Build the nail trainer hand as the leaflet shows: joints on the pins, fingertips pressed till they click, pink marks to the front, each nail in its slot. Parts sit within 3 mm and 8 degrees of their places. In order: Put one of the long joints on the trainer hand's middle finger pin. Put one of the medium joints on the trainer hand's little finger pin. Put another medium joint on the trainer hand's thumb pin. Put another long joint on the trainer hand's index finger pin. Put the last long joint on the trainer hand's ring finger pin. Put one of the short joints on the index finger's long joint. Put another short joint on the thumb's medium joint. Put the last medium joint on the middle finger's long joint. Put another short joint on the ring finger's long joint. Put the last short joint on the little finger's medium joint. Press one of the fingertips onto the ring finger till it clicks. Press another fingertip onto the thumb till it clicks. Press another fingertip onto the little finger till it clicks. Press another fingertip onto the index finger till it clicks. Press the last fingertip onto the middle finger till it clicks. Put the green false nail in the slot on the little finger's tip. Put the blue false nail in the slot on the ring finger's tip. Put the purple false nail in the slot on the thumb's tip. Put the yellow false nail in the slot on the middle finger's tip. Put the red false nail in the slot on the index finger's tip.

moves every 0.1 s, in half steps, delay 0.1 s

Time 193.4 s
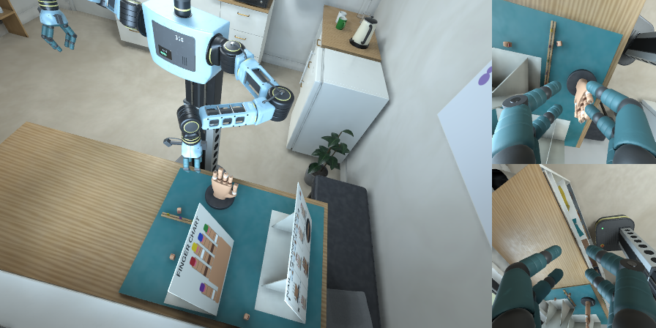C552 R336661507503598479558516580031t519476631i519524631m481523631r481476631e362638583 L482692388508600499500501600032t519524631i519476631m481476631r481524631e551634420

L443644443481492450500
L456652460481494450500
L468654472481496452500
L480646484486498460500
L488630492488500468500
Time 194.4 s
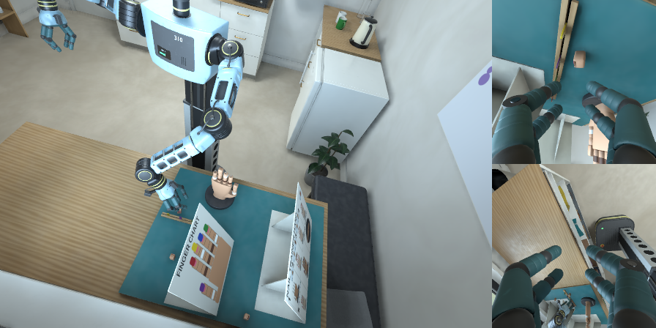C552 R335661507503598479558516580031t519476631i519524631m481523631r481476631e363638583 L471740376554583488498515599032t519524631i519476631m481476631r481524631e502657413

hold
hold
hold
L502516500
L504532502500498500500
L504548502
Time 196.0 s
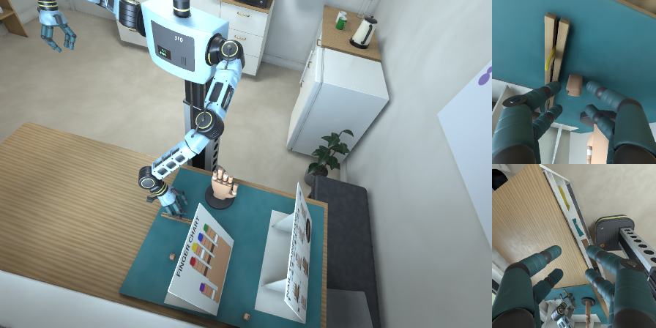C552 R335661507503598479558516580031t519476631i519524631m481523631r481476631e362638583 L471753376554583488497516599032t519524631i519476631m481476631r481524631e495664418

Lt500495500i500504500m500506500r500494500
hold
Lt500495500i500504500r500494500
Lt500495500i500504500m500506500r500494500
Lt500495500i500504500m500506500r500494500
Lt500495500i500504500m500506500r500494500
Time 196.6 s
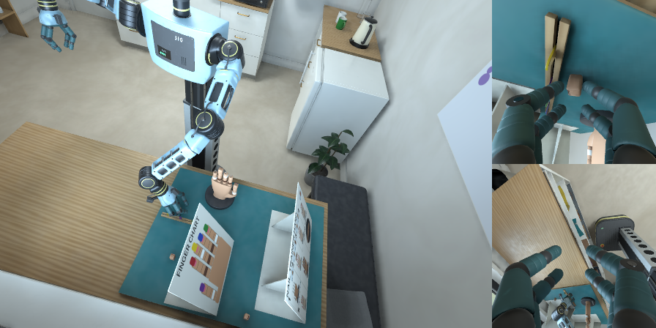C552 R335661507503598479558516580031t519476631i519524631m481523631r481476631e362638583 L471753376554583488497516599022t519518631i519480631m481482631r481518631e495664418

Lt500495500i500504500m500506500r500494500
Lt499500500i500499500m500506500r500494500
Lm500506500r500494500
Lm500506500r500494500
Lt500498499i500502499m500502499r500498499
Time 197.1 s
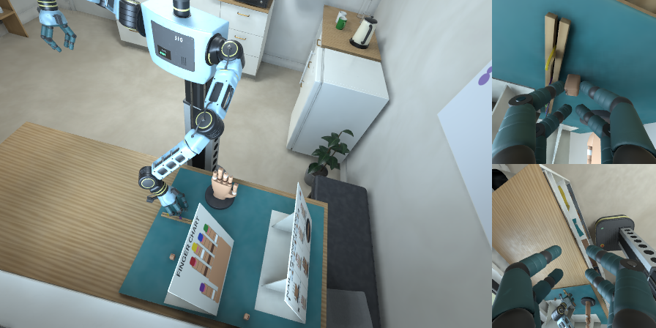C552 R335661507503598479558516580031t519476631i519524631m481523631r481476631e362638583 L471753376554583488497516599018t518515631i519481631m481490631r481509632e495664418

Lt500487495i500519493m500516491r500484491
Lt500477489i500534483m500530479r500470479
Lt500471482i500541472m500538468r500462468
L502496502t500472483i500540473m500536470r500464470
L502476502
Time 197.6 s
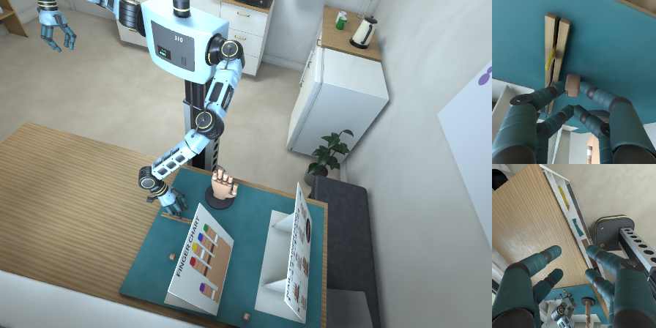C552 R335661507503598479558516580031t519476631i519524631m481523631r481476631e362638583 L471753376554583488497516599011t518512630i519484630m481495630r481505630e495664418

L504452502
L510414504500492502500
L516386508502478504500
L526362512502450506500
L532352518504422510500
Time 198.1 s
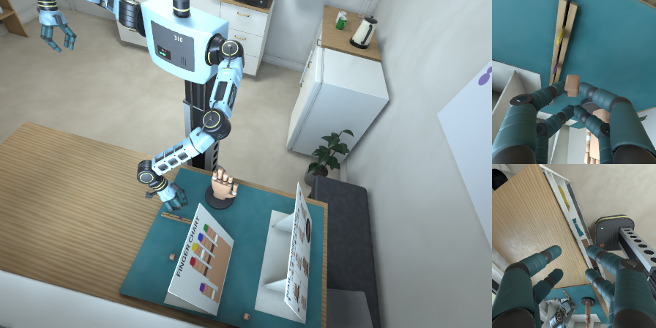C552 R335661507503598479558515580031t519476631i519524631m481523631r481476631e362638583 L472741377554584489493517598011t518511630i519484630m481495629r481505630e503658413

L538352522502402512500
L542356524502392512500e580440487
L544364526502390510500t501474485e582438493
L548370527502388510500e590430501
L550376529502388508500e594438511
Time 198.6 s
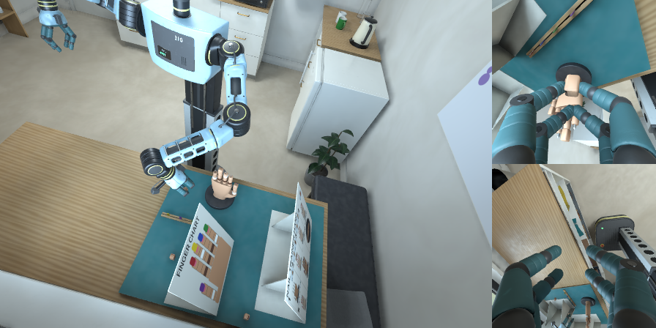C552 R335661507503598479558515580031t519476631i519524631m481523631r481476631e362638583 L479711382541588521434513574011t518511630i519484630m481495629r481505630e520645409

L554380529504388508500
L560386531504388508500
L566394535506388508500
L578406539506388506500
L590424545508390508500
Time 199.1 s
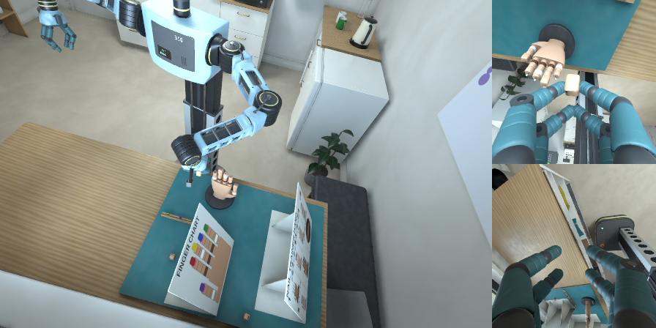C552 R336661507503598479558515580031t519476631i519524631m481523631r481476631e363638583 L489687388507590542400507503011t519511630i519484630m481495629r481505630e543634415

L597454549508396508500
L597486551508402510500
L580524541506412510500
L560554529506420510500
L536580514504426510500
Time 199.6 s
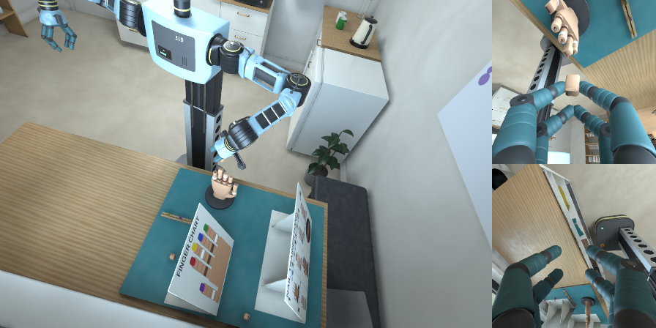C552 R336661507503598479558516580031t519476631i519524631m481523631r481476631e362638583 L507679398470588537424502435011t519511630i519484630m481495629r481505630e569629439

L518592506502432508500
L508584500500444506500
L504564500500460504500t499474485i501540472
L504536500500476504500
L502516502
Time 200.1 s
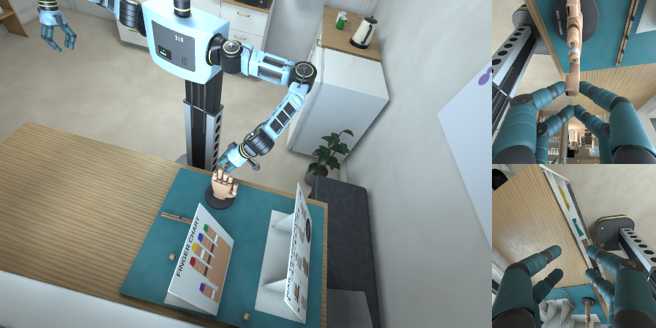C552 R336661507503598479558516580031t519476631i519524631m481523631r481476631e362638583 L511695399452585521461501408011t519511630i519484630m481495629r481505630e574626450

L502504502498496500500
hold
hold
L500500500
L500492502
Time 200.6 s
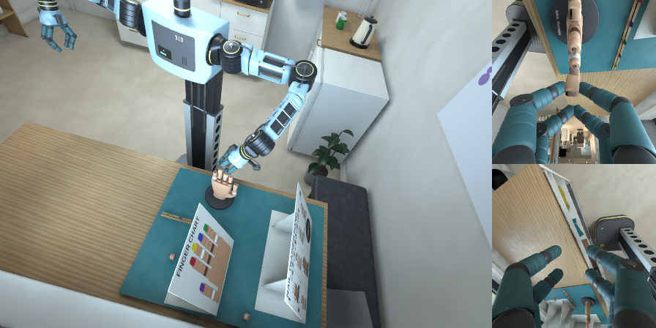C552 R336661507503598479558516580031t519476631i519524631m481523631r481476631e362638583 L512698399450585518466500406011t518511630i519484630m481495629r481505630e575626452

L500478504
L500470518500508502500
L500470544502522502500e508500522
L497480576502544504500
L491490602504570506500
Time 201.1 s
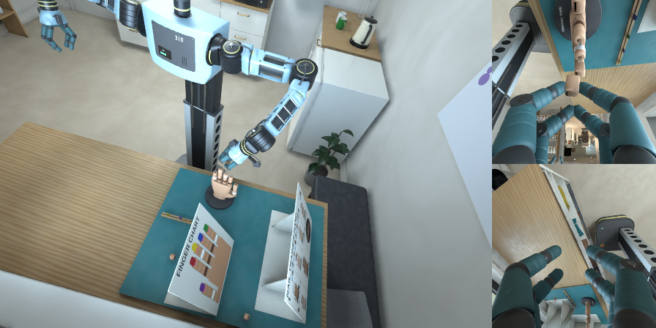C552 R336661507503598479558516580031t519476631i519524631m481523631r481476631e362638583 L512693403451585522459500409011t518511630i519484630m481495629r481505630e575625454

L481506614506590508500
L469522614508604508500
L457538598510608506500
L445554575512610506500
L437566549514610504500
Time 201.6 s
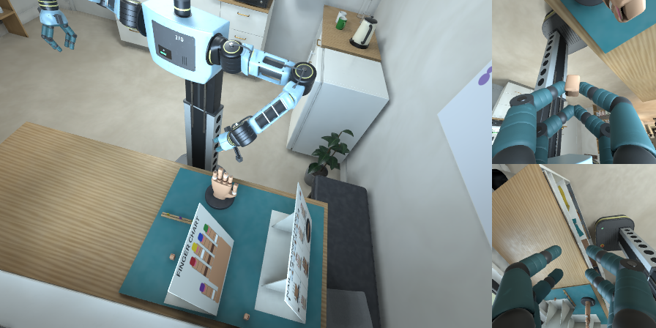C552 R336661507503598479558516580031t519476631i519524631m481523631r481476631e362638583 L506697425473581552411500454011t518511630i519484630m481495629r481505630e574627449

L432572527516610502500
L430574509516608500500e364578363
L430576495516608498500e345574380
L432574483514608496500
L432572473514608492500
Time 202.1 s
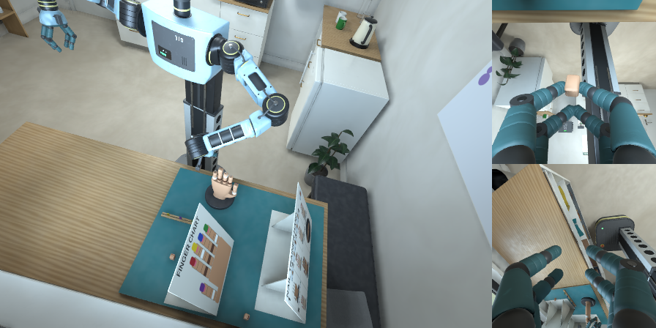C552 R336661506503598479558516580031t519476631i519524631m481523631r481476631e362638583 L493712429522573565405500532011t518511630i519484630m481495629r481505630e551642421

L432570463514608490500e303550448
L433570453512606486500e294532468
L439566439510606482500e300524494
L445562427506608480500
L451560417504608480500
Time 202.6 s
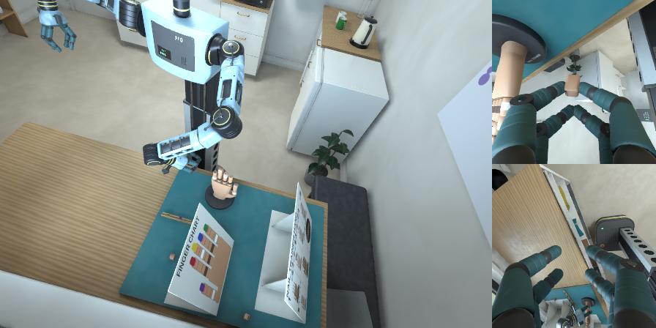C552 R335661507503598479558516580031t519476631i519524631m481523631r481476631e362638583 L480727419570561536455499589011t518511630i519484630m481495629r481505630e510652410

L459560410502608478500
L469562412498602478500
L477564422494592480500
L485562442494576484500
L494556464494558490500i501540471
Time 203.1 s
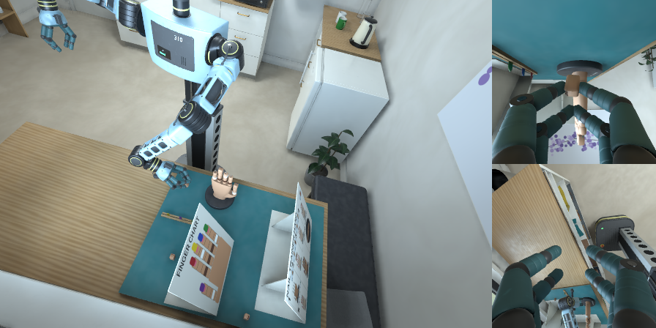C552 R335661507503598479558516580031t519476631i519524631m481523631r481476631e362638583 L473740400585547478525499597011t518511630i519484630m481495629r481505630e482660421

L500542482496538494500
L504524492496522498500
L504512498
hold
hold
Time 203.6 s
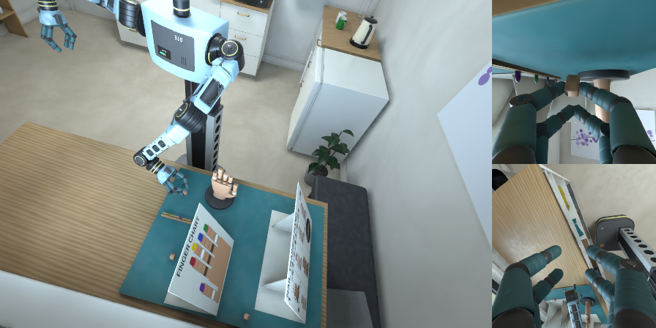C552 R335661507503598479558516580031t519476631i519524631m481523631r481476631e362638583 L472747396580543459546500589011t518511630i519484630m481495629r481505630e478665426

hold
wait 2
L506498500
hold
L506500500
L504500500
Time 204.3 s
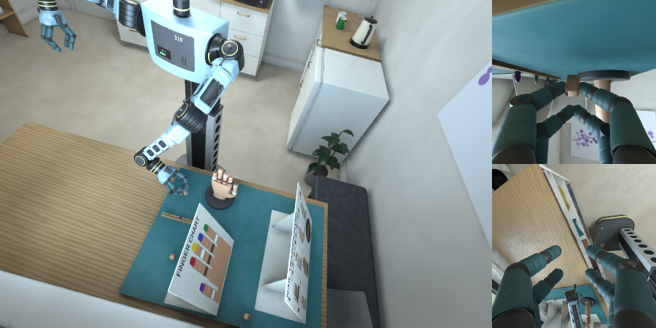C552 R335661507503598479558516580031t519476631i519524631m481523631r481476631e362638583 L472747396580543458546500589011t518511630i519484630m481495629r481505630e478665426

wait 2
L502500500498500502500
L504502502
L504504502496498502500
L504504502494498502500
L502506502494498502500
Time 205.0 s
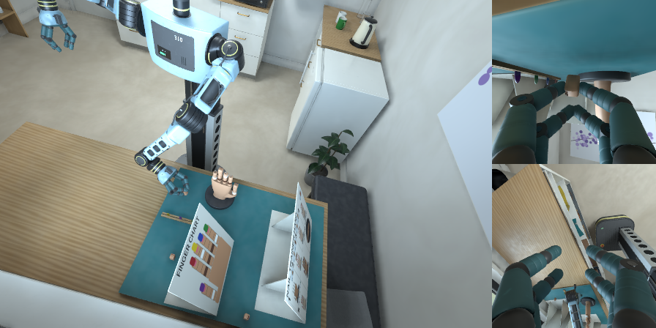C552 R335661507503598479558516580031t519476631i519524631m481523631r481476631e362638583 L472747396580543458546501589011t518511630i519484630m481495629r481505630e478666426

L502506502494498502500
L502510504
L504514502496500502500
L502520502
L502522502
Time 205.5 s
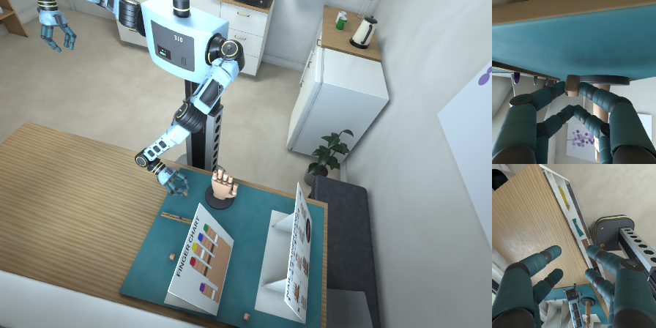C552 R335661507503598479558516580031t519476631i519524631m481523631r481476631e362638583 L472749397580542458545505589011t518511630i519484630m481495629r481505630e478667428

L502516502
hold
hold
hold
hold
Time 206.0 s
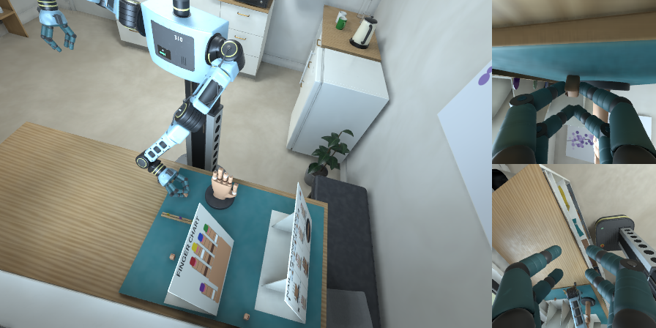C552 R335661507503598479558516580031t519476631i519524631m481523631r481476631e362638583 L472752397580542457545506589011t518511630i519484630m481495629r481505630e477670431

Lt500487494i501523489m500520488r500479488
Lt501500500i500499500m500501500r500501500
Lt500502500i500498500m500498500r500502500
Lt500504500i500496500m500496500r500504500
Lt500510500i500490500m500485500r500514500
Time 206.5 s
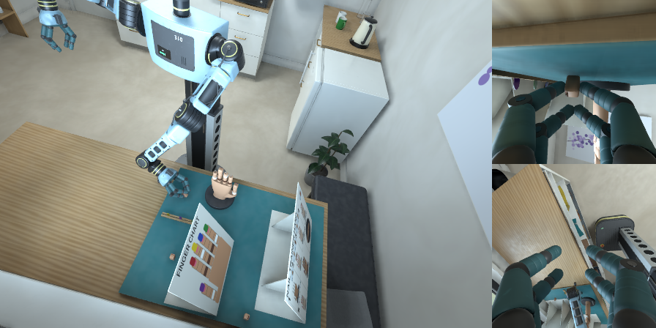C552 R335661507503598479558516580031t519476631i519524631m481523631r481476631e362638583 L472752397580543457545506589016t518514630i519482630m481493630r481507630e477670431

Lt500513500i500488500m500485500r500515500
Lt500508501i500493501m500487501r500513501
Lt500502501i500501501m500493501r500508501
L502488502r500504500
L502470500m500498500r500502500
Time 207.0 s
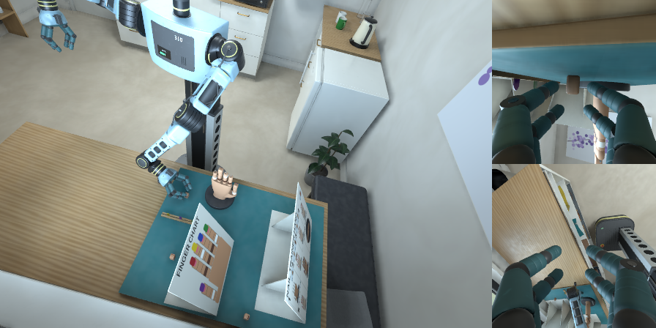C552 R335661507503598479558516580031t519476631i519524631m481523631r481476631e362638583 L472752397580543457545506589035t518524631i519474631m481478631r481522631e477670431

L504456498502500504500
L506454498504498512500e535454444
L512460498510496526500m500499500
L518462500521496546500
L522464502529496564500
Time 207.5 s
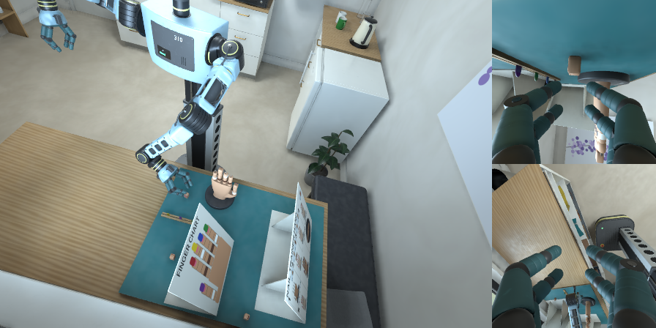C552 R335662507503598479558516580031t519476631i519524631m481523631r481476631e362638583 L473744396575551459544507590031t518524631i519476631m481476631r481524631e482662421

L526464508539496580500
L524466506543494584500
L516472500545496584500
L508486492541498576500
L502506486537500570500
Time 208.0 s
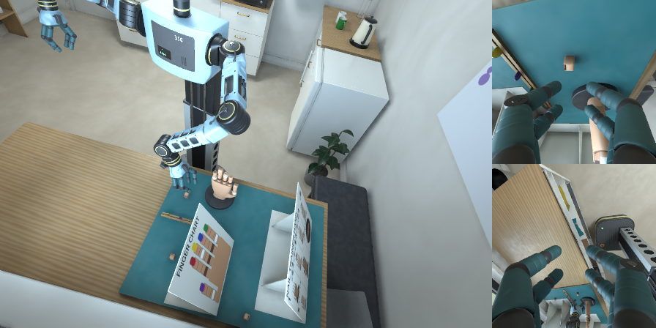C552 R336661507503598479558516580031t519476631i519524631m481523631r481476631e363638583 L476739397535592481539504592031t518524631i519476631m481476631r481524631e515644408

L500518484531500558500
L502524486523500546500
L504522490514500530500
hold
hold
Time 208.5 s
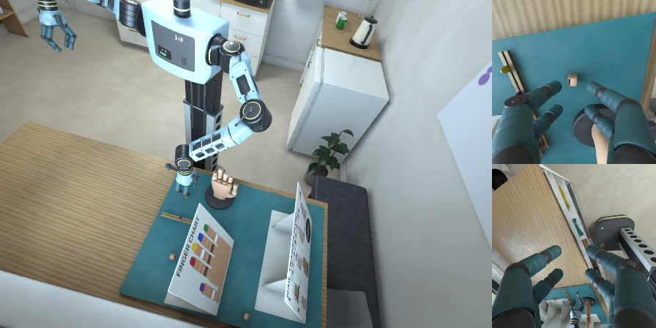C552 R336661507503598479558516580031t519476631i519524631m481523631r481476631e362638583 L475743395502600499538500592031t518524631i519476631m481476631r481524631e534642412

hold
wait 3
L500500502
hold
hold
hold
